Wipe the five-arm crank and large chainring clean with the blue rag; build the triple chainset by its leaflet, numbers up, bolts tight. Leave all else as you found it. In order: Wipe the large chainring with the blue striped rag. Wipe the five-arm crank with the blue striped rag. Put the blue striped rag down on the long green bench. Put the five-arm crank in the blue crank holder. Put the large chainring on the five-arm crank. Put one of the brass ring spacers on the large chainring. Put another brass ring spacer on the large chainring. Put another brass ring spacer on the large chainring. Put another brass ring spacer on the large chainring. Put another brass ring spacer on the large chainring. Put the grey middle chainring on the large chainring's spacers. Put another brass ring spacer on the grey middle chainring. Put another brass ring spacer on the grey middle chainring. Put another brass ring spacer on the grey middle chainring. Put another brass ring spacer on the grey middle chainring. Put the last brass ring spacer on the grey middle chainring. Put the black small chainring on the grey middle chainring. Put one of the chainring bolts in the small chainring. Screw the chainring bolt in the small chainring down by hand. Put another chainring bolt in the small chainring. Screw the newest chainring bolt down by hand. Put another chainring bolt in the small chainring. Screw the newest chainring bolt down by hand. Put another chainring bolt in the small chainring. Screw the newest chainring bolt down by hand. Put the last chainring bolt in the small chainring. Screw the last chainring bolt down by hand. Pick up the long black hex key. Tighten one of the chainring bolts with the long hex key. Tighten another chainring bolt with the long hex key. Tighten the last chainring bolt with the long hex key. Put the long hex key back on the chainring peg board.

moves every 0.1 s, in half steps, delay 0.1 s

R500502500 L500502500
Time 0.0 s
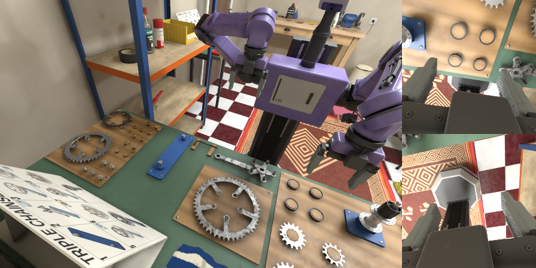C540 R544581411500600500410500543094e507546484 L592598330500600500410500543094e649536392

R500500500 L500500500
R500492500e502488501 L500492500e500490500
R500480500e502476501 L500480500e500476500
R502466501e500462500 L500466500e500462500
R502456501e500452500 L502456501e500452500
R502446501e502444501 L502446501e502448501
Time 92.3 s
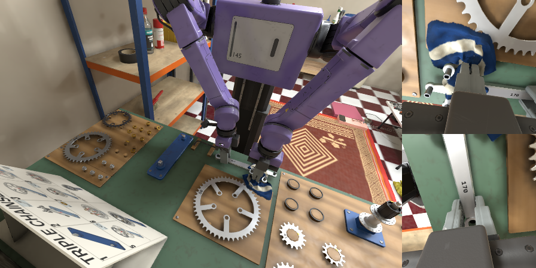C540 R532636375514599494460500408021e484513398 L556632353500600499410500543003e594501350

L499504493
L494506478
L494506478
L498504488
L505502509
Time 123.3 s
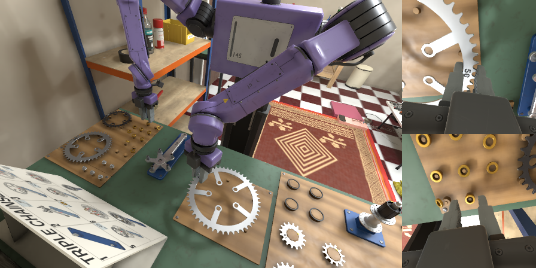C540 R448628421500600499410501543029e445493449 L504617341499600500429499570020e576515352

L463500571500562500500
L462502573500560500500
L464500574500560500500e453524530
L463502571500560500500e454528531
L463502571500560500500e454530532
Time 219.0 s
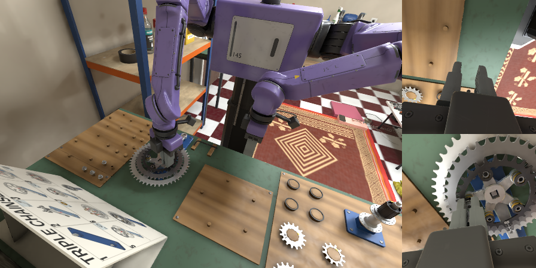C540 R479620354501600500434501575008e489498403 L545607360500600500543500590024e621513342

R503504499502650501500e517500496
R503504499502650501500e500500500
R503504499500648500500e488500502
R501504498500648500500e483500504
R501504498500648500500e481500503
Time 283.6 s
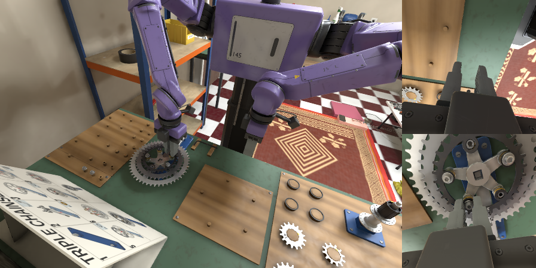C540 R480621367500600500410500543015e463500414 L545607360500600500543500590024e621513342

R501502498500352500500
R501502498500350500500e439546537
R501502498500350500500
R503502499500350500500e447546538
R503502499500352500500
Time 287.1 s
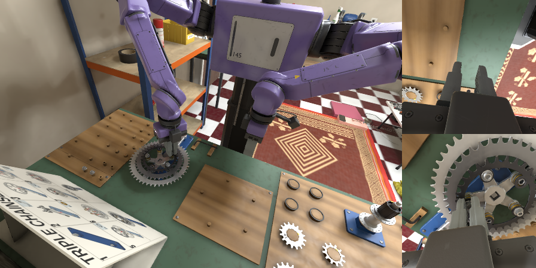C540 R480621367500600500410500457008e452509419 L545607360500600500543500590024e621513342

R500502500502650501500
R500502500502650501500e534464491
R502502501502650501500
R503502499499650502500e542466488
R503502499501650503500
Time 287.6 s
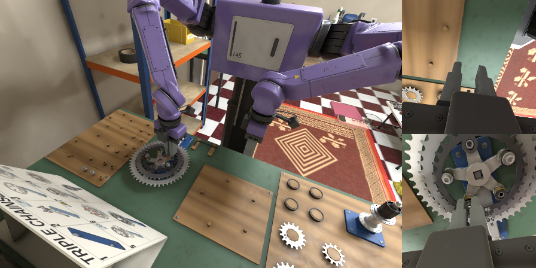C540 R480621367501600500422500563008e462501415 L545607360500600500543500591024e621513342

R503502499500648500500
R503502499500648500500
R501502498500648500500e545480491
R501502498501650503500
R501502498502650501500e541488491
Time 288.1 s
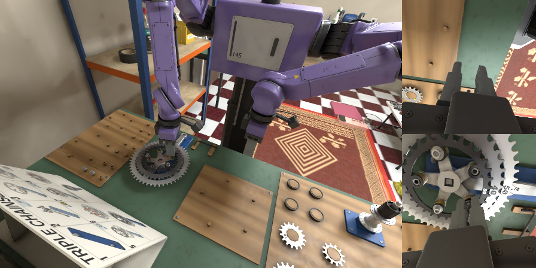C540 R480621367501600500522500598008e476495410 L545607360500600500543500590024e620513342

R501502498501648503500
R501502498499640502500
R501502498499598502500
R501502498499552502500
hold
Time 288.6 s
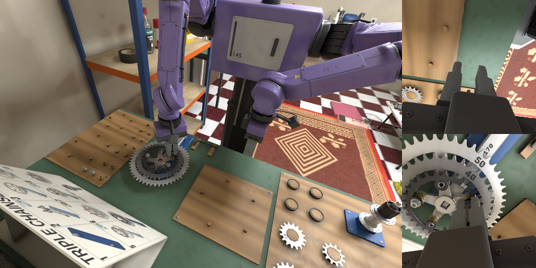C540 R480621367501600500593500537008e489493407 L545607360500600500543500590024e621513342

hold
hold
R501502498500450500510
R501502498500400500507
R501502498500360500500
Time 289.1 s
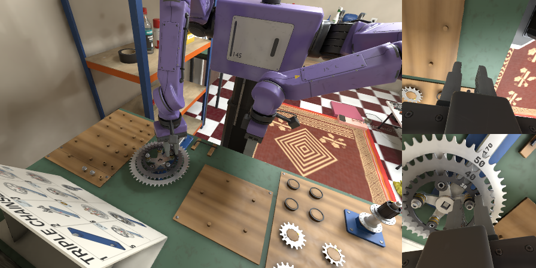C540 R480621367500600500589500546018e489493406 L545607360500600500543500590024e621513342

R501502498500352500500
R503502499500350500500
R503502499500352500500e417516526
R503500497500352500500
R501500498500352500500e411526531
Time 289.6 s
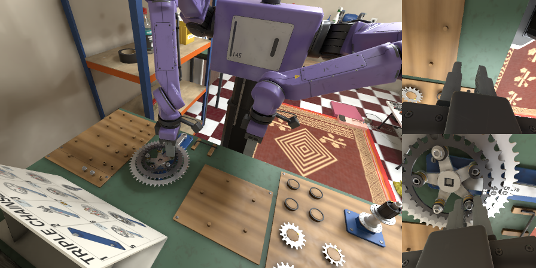C540 R480621367500600500499500600015e478494409 L545607360500600500543500590024e621513342

R501502498500350500500
R501502498500350500500e415534536
R503502499500352500500
R503502499500352500500e423540539
R503502499500352500500
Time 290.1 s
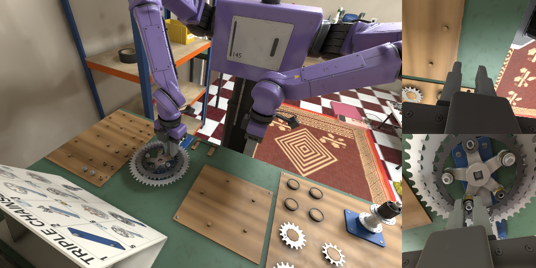C540 R480621367500600500410500543015e464500414 L545607360500600500543500591024e621513342

R501502498500352500500e432546538
R501502498500352500500
R501502498500352500500e443544537
R503502499499350502500
R503502499499350502500e452542536
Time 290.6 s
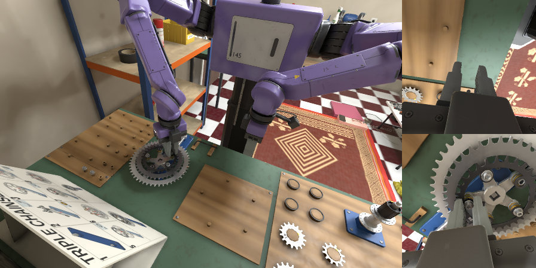C540 R480621367500600500422500438015e453509419 L545607360500600500543500590024e621513342

R503502499500350500500
R501502498500352500500e456544538
R501502498500352500500
R501502498500350500500e463540536
R503502499500350500500
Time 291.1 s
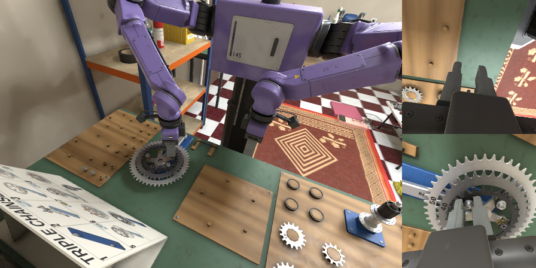C540 R480621367500600500521500402015e446517423 L545607360500600500543500590024e621513342

R503502499500350500500
R503502499500352500500e474530530
R501502498500350500500
R501502498500352500500e472536536
R501502498500350500500
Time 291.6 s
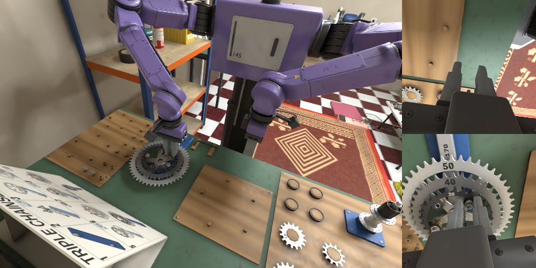C540 R480621367500600500597500477015e443523425 L545607360500600500543500590024e621513342

R502502501500350500500
R503502499500366500485e482524527
R503502499500450500500
R501502498500546500500e487502521
R503502499500618500500
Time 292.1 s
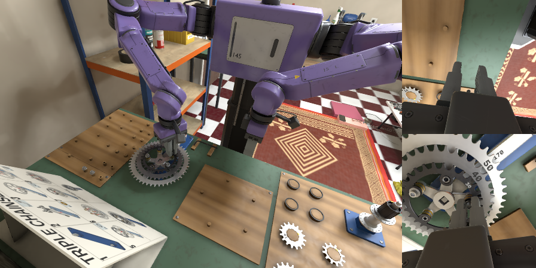C540 R480621367500600500583500556009e441528427 L545607360500600500543500591024e621513342

R501502498500644500500
R503502499500650500500e499476508
R501502498500650500500
R501502498500650500500e498480510
R501502498500650500500
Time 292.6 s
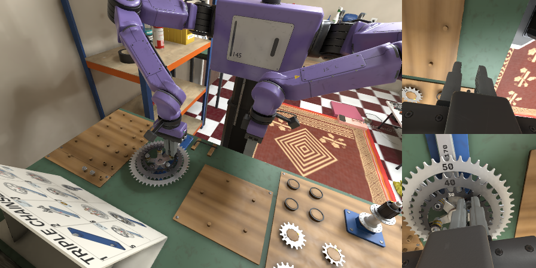C540 R480621367500600500589500455009e443524426 L545607360500600500543500591024e621513342

R501502498502650501500
R501502498502650501500e506472502
R501502498502650501500
R501502498502650501500e506474502
R500502500502648501500
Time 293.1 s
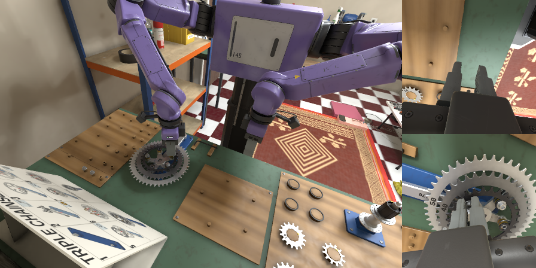C540 R480621367501600500498500400008e446517423 L545607360500600500543500591024e621513342

R500502500502648501500e511468500
R500502500501650503500
R500502500501650503500e519466495
R500502500501650503500
R500502500500650500500
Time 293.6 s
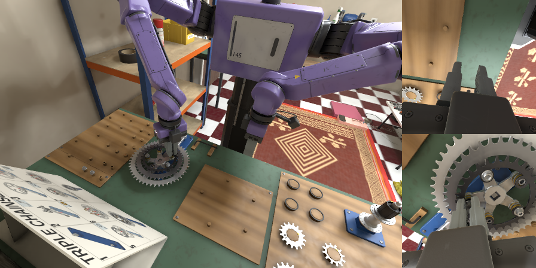C540 R480621367500600500410500457008e453509419 L545607360500600500543500591024e621513342

R502502501500650500500e532464492
R502502501500650500500
R502502501502648501500
R502502501502648501500e543468486
R501502498502648501500
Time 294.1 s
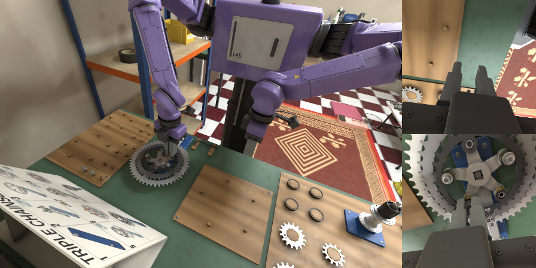C540 R480621367501600500422501563008e463501414 L545607360500600500543500591024e621513342

R501502498501650503500
R501502498499650502500e547478487
R501502498499650502500
R501502498499648502500
R501502498500648500500
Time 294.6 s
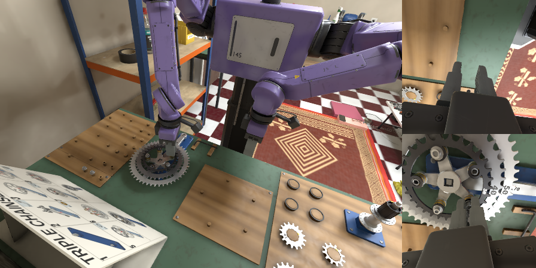C540 R480621367501600500523500597008e476495409 L545607360500600500543500590024e620513342

R501502498502648501500e541492491
R501502498502640501500
R501502498501600503500
R501502498499552502500
hold
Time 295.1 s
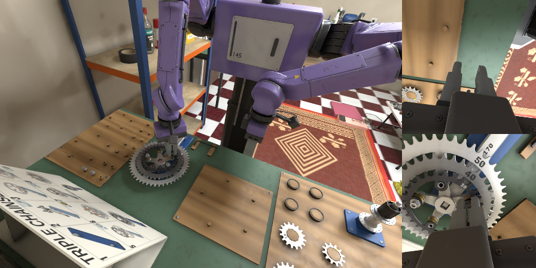C540 R480621367501600500593499537008e489493406 L545607360500600500543500590024e621513342

hold
hold
R501502498500450500510
R501502498500400500507
R501502498500360500500
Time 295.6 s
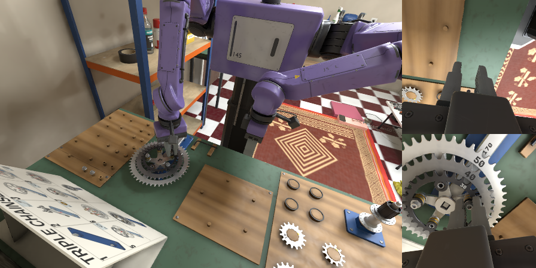C540 R480621367500600500589500546019e489493406 L545607360500600500543500590024e621513342

R503502499500352500500e423508522
R503502499500350500500
R503502499500350500500
R502500496500352500500e416520529
R501502498500352500500
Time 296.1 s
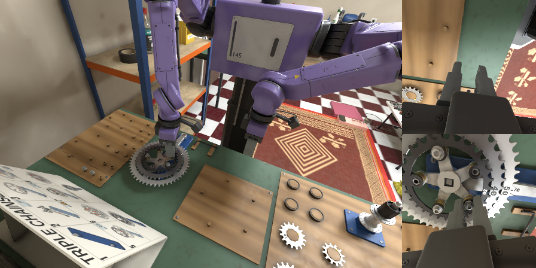C540 R480621367500600500498500600015e478495409 L545607360500600500543500590024e621513342

R501502498500352500500
R503502499500352500500e418532535
R503502499500352500500
R503502499500352500500e420540540
R501502498500350500500
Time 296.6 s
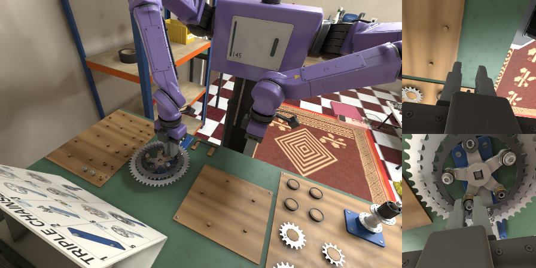C540 R480621367500600500410500543015e464500414 L545607360500600500543500590024e621513342

R501502498500350500500e431544540
R501502498500352500500
R501502498500352500500e442544538
R503502499500352500500
R503502499500350500500e452542536
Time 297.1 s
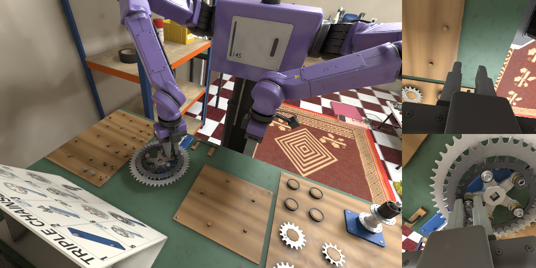C540 R480621367500600500422500438015e453509419 L545607360500600500543500590024e621513342

R503502499500350500500
R501502498498350499500e458540537
R501502498498352499500
R503502499500352500500e464540534
R503502499499352502500
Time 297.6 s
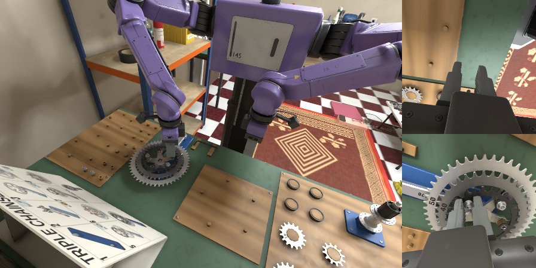C540 R480621367501600500522500402015e446517423 L545607360500600500543500591024e621513342

R503502499499350502500
R501502498500350500500e473532532
R503502499500350500500
R501502498500350500500e472536536
R503502499500350500500
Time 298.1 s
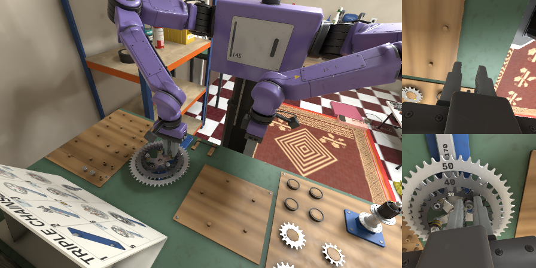C540 R480621367500600500597500477015e443523425 L545607360500600500543500591024e621513342

R501502498500352500500
R503502499500368500485e482524527
R503502499500450500500
R503502499500544500500e486502522
R501502498500618500500
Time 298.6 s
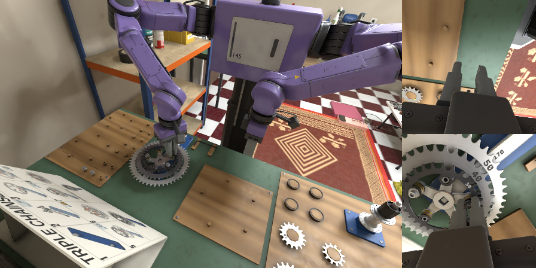C540 R480621367500600500583500555009e441528427 L545607360500600500543500591024e621513342

R501502498500644500500
R501502498500650500500e495478511
R501502498500650500500
R501502498500650500500
R501502498500650500500e502474505
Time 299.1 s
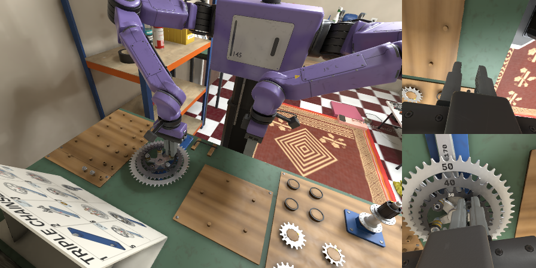C540 R480621367500600500589500455008e443524426 L545607360500600500543500590024e620513342

R503502499502650501500
R503502499502650501500e506474502
R503502499502650501500
R503502499500650500500e505474504
R501502498500648500500
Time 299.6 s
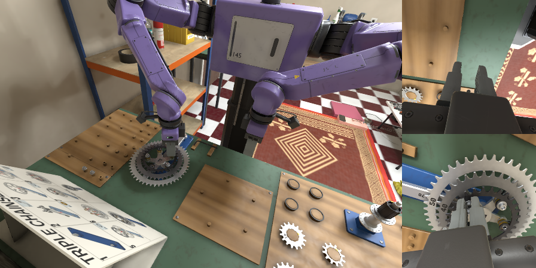C540 R480621367500600500498500400008e446517422 L545607360500600500543500590024e621513342

R501502498500648500500
R501502498502648501500e517466496
R501502498502650501500
R501502498502650501500e521466496
R501502498500650500500
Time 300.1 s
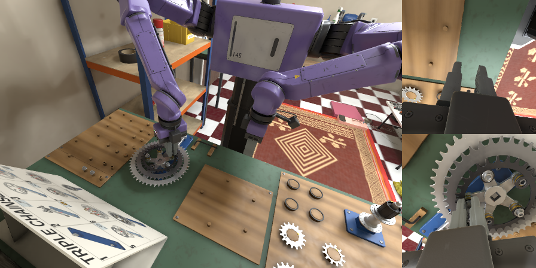C540 R480622367500600500410500457008e453509419 L545607360500600500543500590024e621513342

R501502498500650500500e529464493
R501502498499650502500
R501502498501650503500e540464489
R501500498502648501500
R501500498500648500500
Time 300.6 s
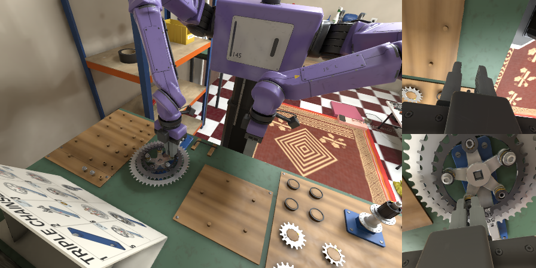C540 R480622367500600500422500563008e463501414 L545607360500600500543500590024e621513342

R501500498500648500500e547472487
R501500498499650502500
R501500498501650503500e544482488
R501500498501650503500
R501500498501648503500
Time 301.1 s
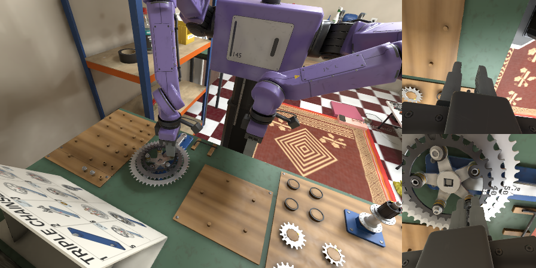C540 R480622367501600500522500597008e477495409 L545607360500600500543500590024e621513342

R501500498499648502500
R501500498499640502500
R501500498499600502500
hold
hold
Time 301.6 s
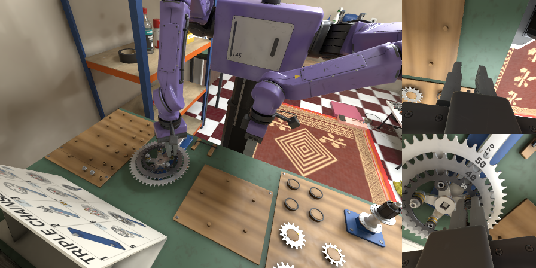C540 R480622367500600500593500537009e489493406 L545607360500600500543500590024e621513342

R501502498500502500500
hold
R501502498500500500518
hold
hold
hold
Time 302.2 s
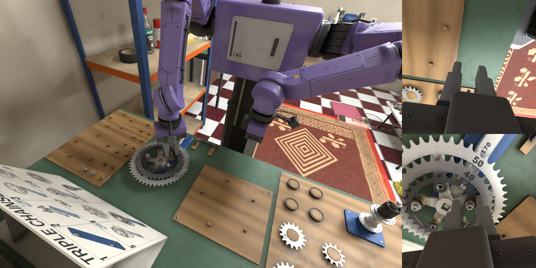C540 R480622367500600500594500534027e490493406 L545607360500600500543500590024e621513342

R501498498500496500500
R489482495500478500500
R473468491500452500500
R446470484500416500500
R422484478500390500500e385514536
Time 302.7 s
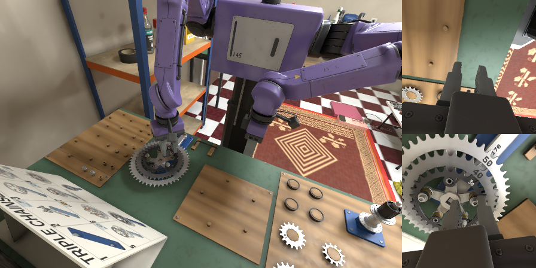C540 R477618366500600500587500549027e488492407 L545607360499600500543500590024e621513342

R404496475500374500500e369534538
R399502472500368500500e366546543
R399502472500366500500e376554545
R401502473499366502500e384562548
R401500473499368502500e396566549
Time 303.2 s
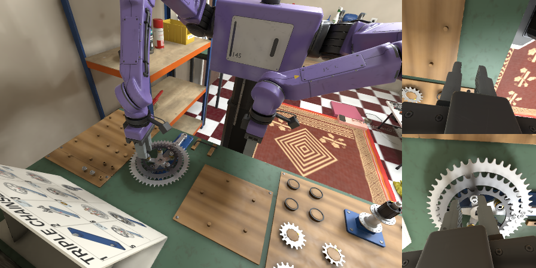C540 R457617361501600500511500599027e466498414 L545607360500600500543500590024e621513342

R401500473499368502500e409572546
R399502472499368502500e422578541
R401502473500366500500e435580535
R401502473499366502500e447582527
R403502474499366502500
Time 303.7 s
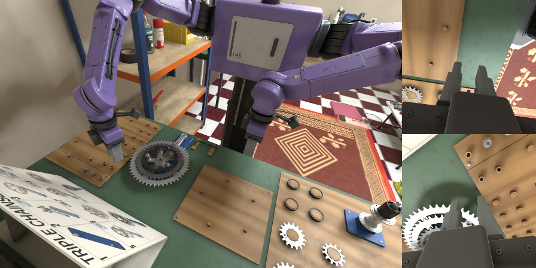C540 R435617355501600500422500563027e449512421 L545607360500600500543500590024e621513342

R405514473499366502500
R414528477500368500500
R442552482500380500500
R472566490498398499500
R495554496497432501500
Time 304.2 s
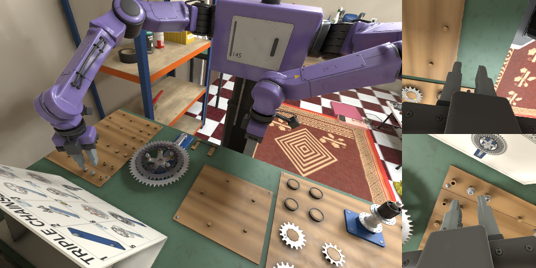C540 R416622351501600501404501473027e446529420 L545607360500600500543500590024e621513342

R503528497
hold
hold
hold
hold
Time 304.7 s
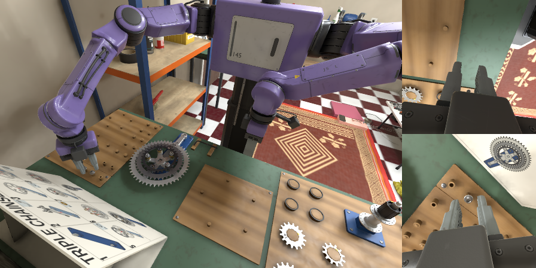C540 R416627350500600500412500452027e447535419 L545607360500600500543500590024e621513342

hold
hold
R506500501
hold
hold
hold
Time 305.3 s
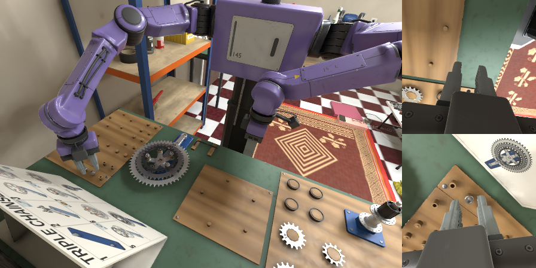C540 R416627350500600500412500453027e447535419 L545607360500600500543500590024e621513342

R502510501
R501518503
R501524503
R502522501
hold
R504508500502500501473
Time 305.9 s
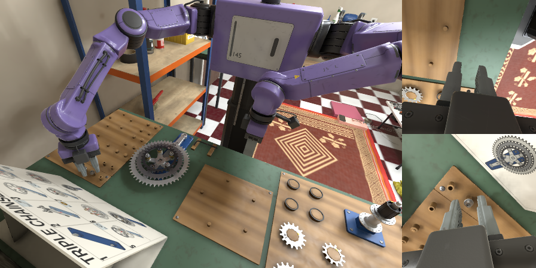C540 R416631350500600500412500453027e447537418 L545607360500600500543500590024e621513342

hold
hold
hold
R502496501500498500500
R502480501500482500500
R502456501500462500500e481484524
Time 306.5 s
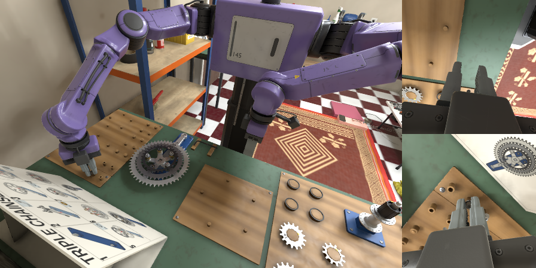C540 R416631350500600501412500452009e448538418 L545607360500600500543500590024e621513342

R506434501500426500500e473474534
R513422501500396500500
R534432501500376500500
R558450503500368500500
R579476503500368500500e477488534
